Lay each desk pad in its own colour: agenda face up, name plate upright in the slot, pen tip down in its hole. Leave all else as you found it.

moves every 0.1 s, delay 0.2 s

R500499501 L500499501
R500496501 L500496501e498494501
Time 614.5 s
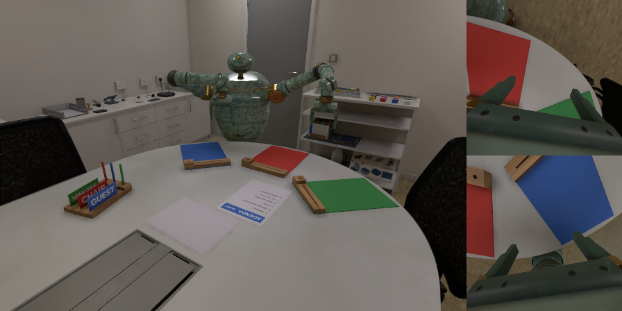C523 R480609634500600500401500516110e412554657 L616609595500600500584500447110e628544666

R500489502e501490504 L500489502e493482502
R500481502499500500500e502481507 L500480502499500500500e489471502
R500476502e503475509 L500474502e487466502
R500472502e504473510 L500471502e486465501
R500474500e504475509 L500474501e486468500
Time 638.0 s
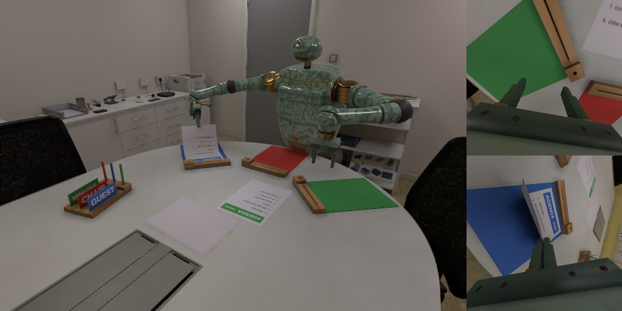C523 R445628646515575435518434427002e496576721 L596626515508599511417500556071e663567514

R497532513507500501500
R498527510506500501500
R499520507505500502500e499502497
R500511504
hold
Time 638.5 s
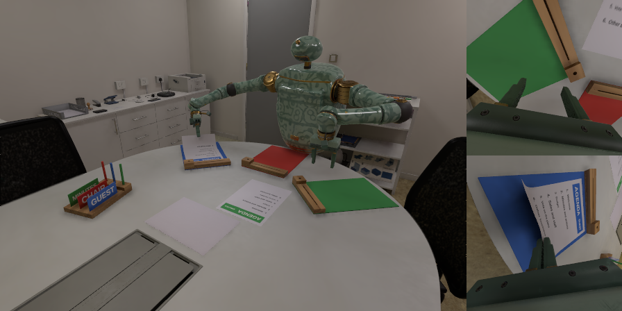C523 R443644653513582444519443420002e495580719 L596626515508599511417500556071e663567514

hold
R500500500
R500499500500500500529 L499500501500499500464
R500498501 L493500506500498502500
R500497502 L486501512500496505500
R499492505 L475503521499492508500
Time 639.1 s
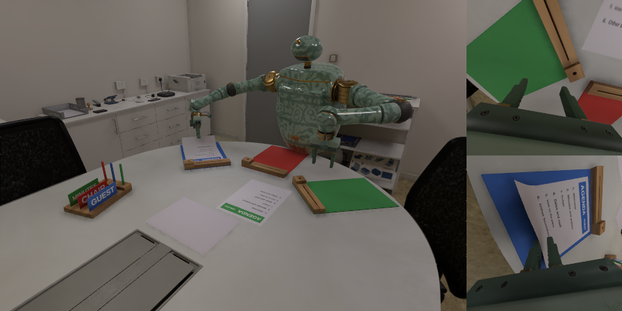C523 R443645653513582445520443420031e495580719 L594627516507599511417499555035e662567514

R498485508 L465505529499489510500
R498476509 L457505535500486513500e480506496
R499467508 L451505539499484515500e474508496
R501457501501500500500 L449505541499484516500e469512497
R504455492502499501540 L449506542500484516500e465515498
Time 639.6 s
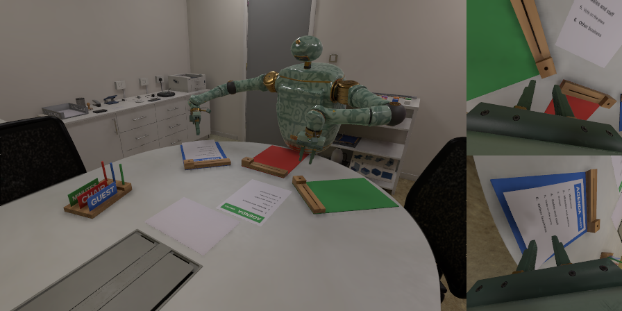C523 R442634657512582445520443420031e496575722 L574629532485598509408483535035e653570512

R513472476506497502540 L449506541500484516500
R521493460510496503536 L449505541499483516500
R525507452511496503500 L449505541499483516500
R527514451511496504500 L449505541499484516500
R527516450512496504500 L450504540499484516500
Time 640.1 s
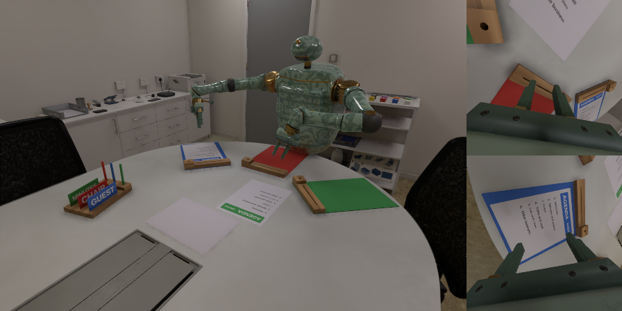C523 R450624641511590457526456414084e493575717 L547633554457590498410457507035e629580514

R527516450512496504500 L450504540499483516500
R527515450512496504500 L451504540499483516500
R528515451512496504500 L452504539499484516500
R527514451512496504500 L457503535499485515500
R526514452511496504500e497502440 L464502530499487513500
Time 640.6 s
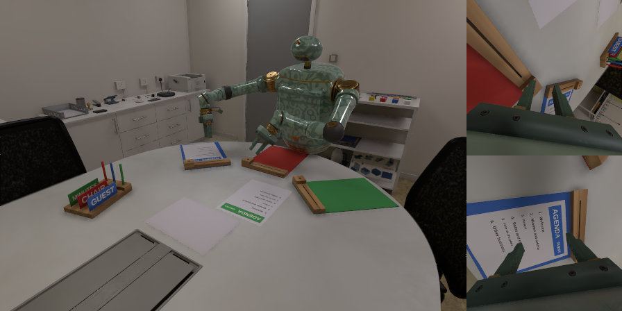C523 R464633614506598480535479409084e486583692 L519636576436574479428433482035e600596532

R524513456510496504500e502501444 L474502522499490509500
R521510463509496504500 L483501515499494506500
R516508473506498503500 L491500507499497504500
R511505482504499502500
R506502492
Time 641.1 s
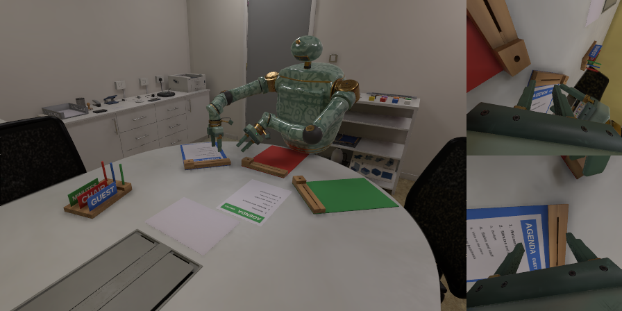C523 R475640592501600498542498409084e487584663 L506637587430564468442423473035e589603548

R502500498
L501500501
hold
hold
L500499500
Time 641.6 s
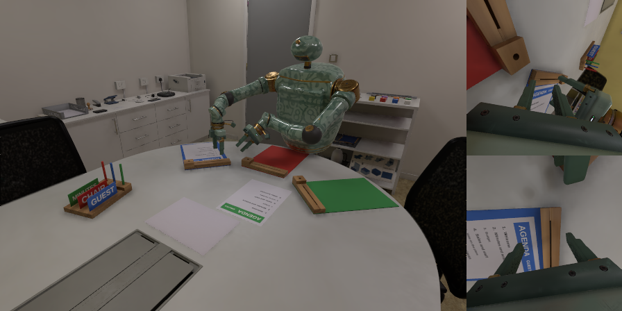C523 R476641589500600500542500409084e488584660 L506637587430563468443423473035e589603548

hold
L500499500
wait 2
B500500503
B500500513
B500501527
B499502541
B499502553
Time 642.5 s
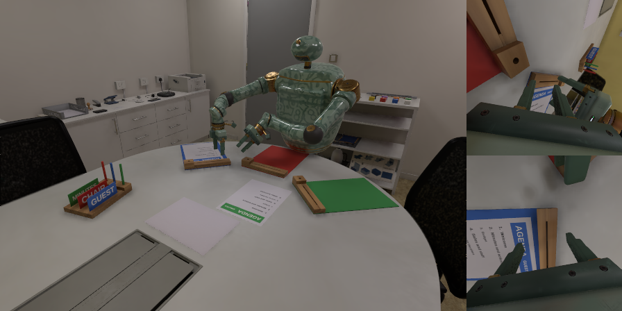C523 R479641584500600500546500411084e487585655 L509637582431564465444423471035e593603547

B499502562
B499502568
B499502572
B498502573
B498502570
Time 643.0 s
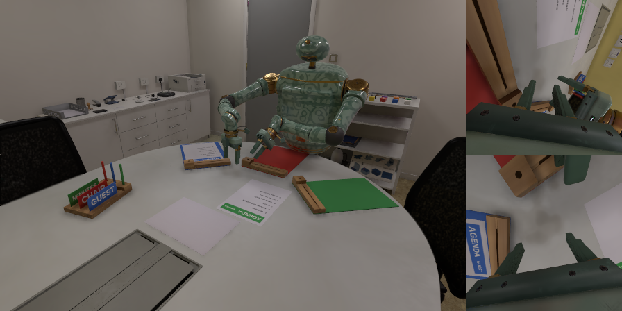C523 R500641552500600500566500425084e491585623 L529637558442564449452423458035e620603543

B499502564
B500502555
B500502544
B499501532
B499500518
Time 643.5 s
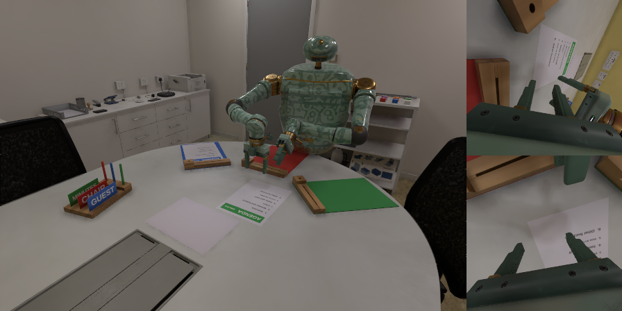C523 R526641528500600500581500441084e501584595 L553637540455564438463423448035e645603546

hold
hold
hold
hold
R503505497502500499500 L494504497
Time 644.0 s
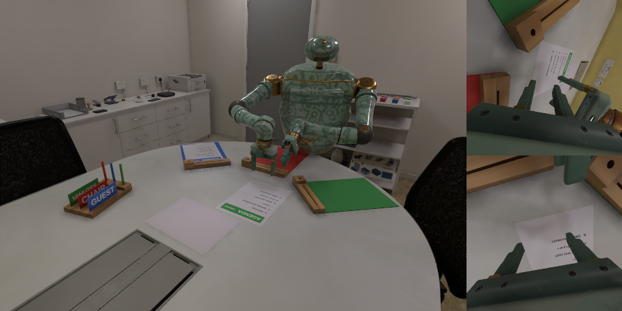C523 R530641525500600500583500444084e503584592 L557637538457564436465423447035e648603547

R506512492504500497500 L487510492
R508519487506500496500 L481517488
R509525486507500496500 L477522486
R508527490505499496500 L480525487500501500500
R505525494503499498500 L487526490
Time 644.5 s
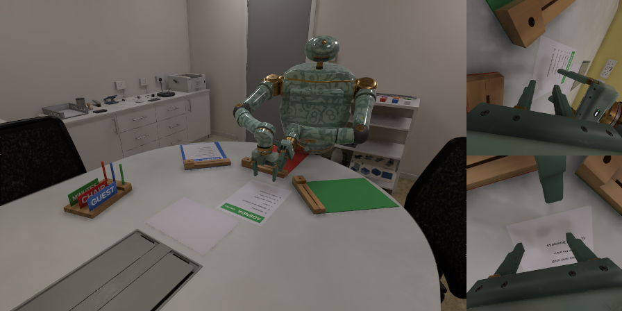C523 R533648520505599509583500444084e513588585 L549644533457564436465423447035e642602550

R502519497 L493521495
R502513500500500500500 L497516498
R500510501 L499512499
R500508500 L499508499
L499508499
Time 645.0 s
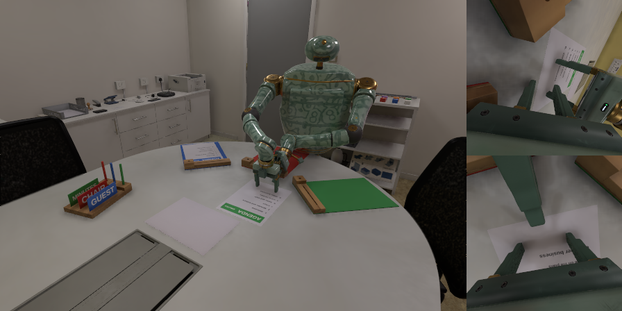C523 R534658518507599512583500445084e520591582 L545654530457563436465423447034e638604553

hold
hold
R500503500 L499504498
R500501500501500500500 L499501498e499496497
R500500500 L497499498
L496498497
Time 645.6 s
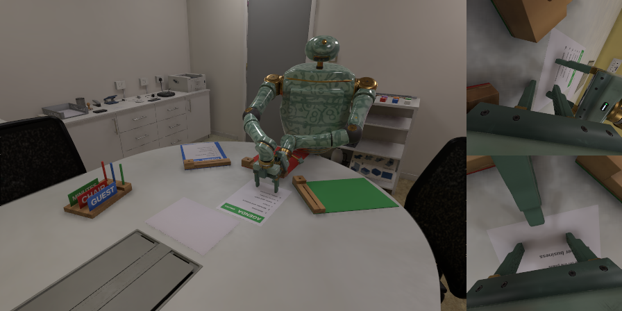C523 R534658518507599512583501445084e520591582 L545654530457563436464423447034e638603552

L498497498
hold
L500499500
R500500501500501500493
hold
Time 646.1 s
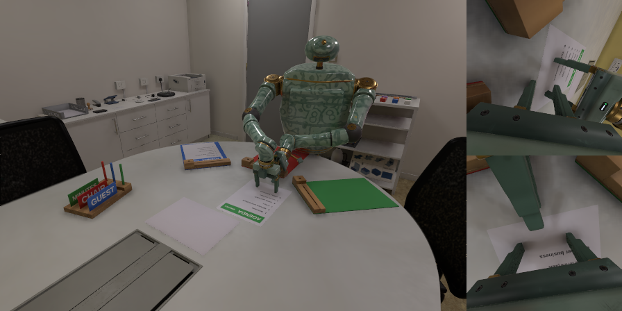C523 R534658518507599512583501445084e520591582 L544654529457564436465423447035e637602552

hold
hold
R500500501500500500493
hold
hold
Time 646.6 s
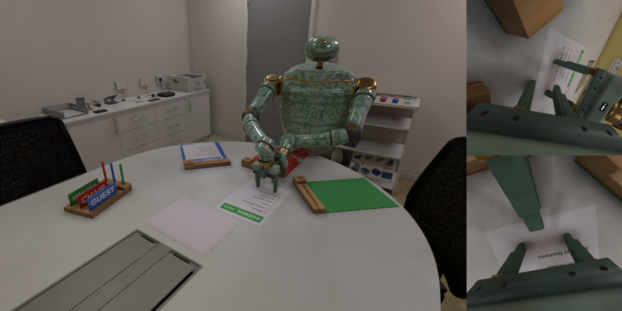C523 R534658518507599512583501444070e520591582 L544654529457564436465423447035e637602552

R500500500
hold
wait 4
L501500501
hold
hold
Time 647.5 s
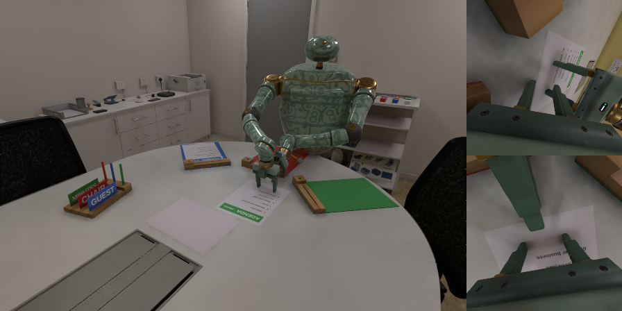C523 R534658518507599512583501444070e520591582 L544654529457564436465423447035e637602552

hold
hold
R500501500500500500493
hold
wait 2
R500501501500500500493
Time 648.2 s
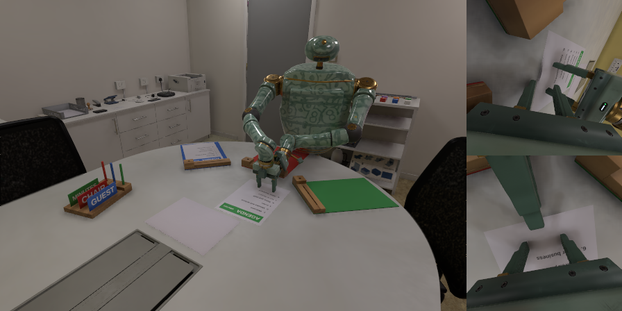C523 R534658518507599512583501444064e520591582 L544654529457564436465423447035e637603552

hold
hold
hold
hold
hold
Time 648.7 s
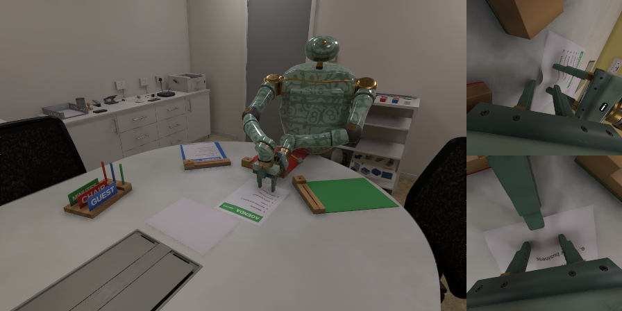C523 R534658518507599512583501444057e520591582 L544654529457564436465423447035e637603552

R500501501500500500493
hold
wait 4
L500500496
L500499491
L499499489
